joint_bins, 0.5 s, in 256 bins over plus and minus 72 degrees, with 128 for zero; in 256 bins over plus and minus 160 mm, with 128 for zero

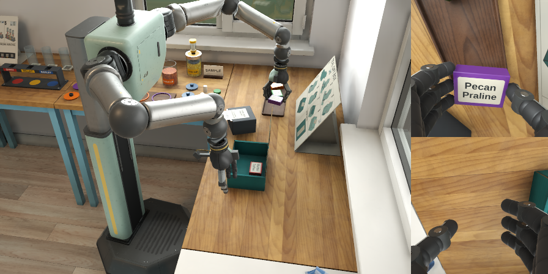R joints 103 51 -113 116 -70 -6 55, 502 -246 955, 15 3 -99, -14 99 1, 54, tips 0 -36 145, 23 34 147, 0 35 147, -23 35 147. L joints 97 57 -122 76 -65 14 -82, 541 470 883, -3 -7 -100, 98 -22 -1, 61, tips 0 41 145, 23 -37 147, 0 -38 147, -23 -38 147. Torso joints 778. Base. Camera 795 -1232 1913, -28 75 -60, 95 32 -3

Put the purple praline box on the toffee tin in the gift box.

128 128 128 128 128 128 128 108 128 128 128 128 128 128 128 128 128 128 128 128 135 134 139 160 120 117 192 92 128 128 128 128 128 128 128 128 128 128 128 128 128 128 128 128
